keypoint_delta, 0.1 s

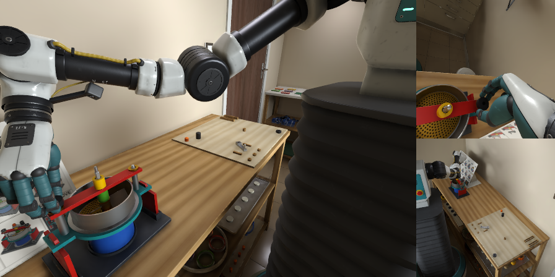R -268 246 270, 0 100 0, 32 0 -95, 24, tips 16 25 125, 24 64 126, 7 65 125, -10 40 66, -22 39 60. Base. Camera 425, 1 41 91, 100 -2 0

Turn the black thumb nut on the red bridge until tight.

R500500500505500485494500516t500511498i499497499m499494499r500500497l501500498 B500500500
